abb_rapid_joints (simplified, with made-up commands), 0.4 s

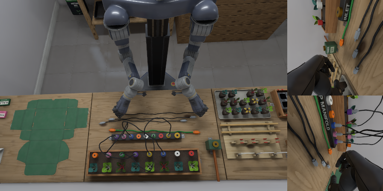R joints -12 -5 -5 111 -49 -80 -1, 406 -286 84, -6 -72 -69, 100 -4 -5, 14, tips 17 27 106, 17 67 108, 6 44 74, -10 40 66, -21 39 60. L joints -9 -3 -11 110 -49 -82 -2, 415 260 89, -4 74 -68, -100 0 7, 13, tips 17 -27 107, 17 -67 108, 6 -43 74, -10 -40 66, -21 -39 59. Torso joints 658. Base. Camera 734 -60 1143, -37 -4 -93, 2 100 -5
T_ROB_R: MoveAbsJ [-12.0,-5.3,-5.1,111.4,-48.9,-79.6,-0.8], v10, fine, tool0;
T_ROB_R: g_MoveTo 13.8;
T_ROB_R: Set_thumb [17.5,26.6,106.3];
T_ROB_R: Set_index [17.2,67.2,107.7];
T_ROB_R: Set_middle [6.5,43.6,74.0];
T_ROB_R: Set_ring [-9.7,39.9,65.8];
T_ROB_R: Set_little [-20.8,39.3,59.6];
T_ROB_L: MoveAbsJ [-8.8,-2.6,-11.4,109.8,-49.1,-81.8,-2.4], v10, fine, tool0;
T_ROB_L: g_MoveTo 12.8;
T_ROB_L: Set_thumb [17.2,-27.2,106.7];
T_ROB_L: Set_index [17.3,-66.7,107.8];
T_ROB_L: Set_middle [6.4,-43.3,73.9];
T_ROB_L: Set_ring [-9.5,-40.0,65.9];
T_ROB_L: Set_little [-21.1,-39.2,59.3];
Set_torso [658.0];
Set_base [0.0,0.0,0.0];

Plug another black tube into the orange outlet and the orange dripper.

T_ROB_R: MoveAbsJ [-12.1,-5.2,-5.2,111.4,-48.9,-79.6,-0.8], v20, fine, tool0;
T_ROB_R: g_MoveTo 13.9;
T_ROB_R: Set_thumb [17.4,26.6,106.2];
T_ROB_R: Set_index [17.0,67.2,107.6];
T_ROB_R: Set_middle [6.5,43.6,74.1];
T_ROB_R: Set_ring [-9.8,39.9,65.8];
T_ROB_R: Set_little [-21.2,39.4,59.7];
T_ROB_L: MoveAbsJ [-8.8,-2.6,-11.4,109.7,-49.1,-81.8,-2.3], v20, fine, tool0;
T_ROB_L: g_MoveTo 13.2;
T_ROB_L: Set_thumb [17.2,-27.3,106.7];
T_ROB_L: Set_index [17.3,-66.3,107.8];
T_ROB_L: Set_middle [6.5,-43.6,73.2];
T_ROB_L: Set_ring [-9.6,-39.9,65.8];
T_ROB_L: Set_little [-20.9,-39.3,59.4];
Set_base [0.3,0.5,0.0];
